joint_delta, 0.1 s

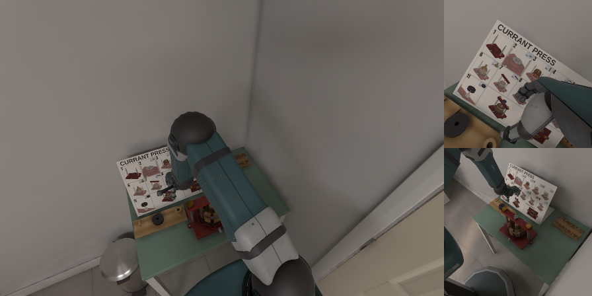R joints -13 57 106 -22 17, 606 152 166, 1 18 -98, 100 -1 0, 68, tips 15 5 124, 24 88 125, 6 88 125. Torso joints 842. Base. Camera 15 142 1014, 64 -26 -72, -38 -93 0

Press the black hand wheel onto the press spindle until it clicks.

R452550455497472501t500500500i500499500m500500500 B500500500
